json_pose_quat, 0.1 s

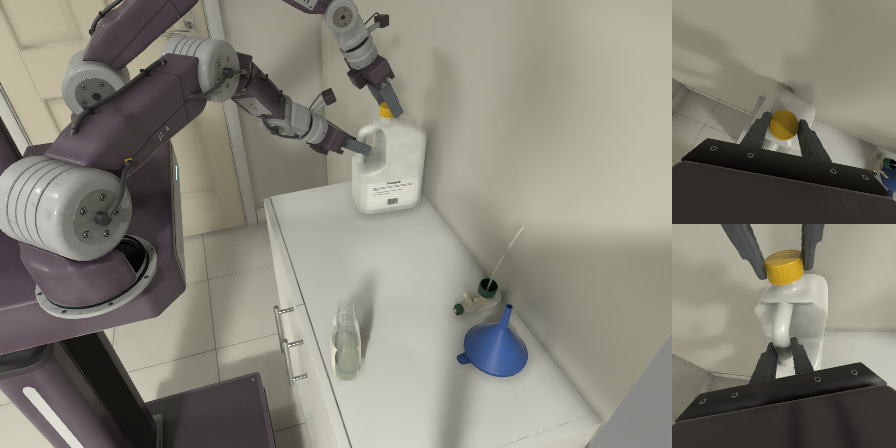R 574 239 973, 79 23 -57, 28 -96 1, 24. L 641 233 1070, 49 9 -87, 19 -98 0, 47. Camera 247 -672 1529, 21 74 -64, 96 -29 -3
{"right": {"position": [0.574, 0.239, 0.973], "rotation": [0.063, -0.877, -0.128, -0.459], "gripper": 0.024}, "left": {"position": [0.641, 0.233, 1.070], "rotation": [0.023, -0.962, -0.092, -0.257], "gripper": 0.047}}

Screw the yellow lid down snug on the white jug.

{"right": {"position": [0.575, 0.239, 0.972], "rotation": [0.064, -0.878, -0.127, -0.458], "gripper": 0.001}, "left": {"position": [0.640, 0.234, 1.066], "rotation": [-0.010, -0.966, 0.042, -0.254], "gripper": 0.037}}
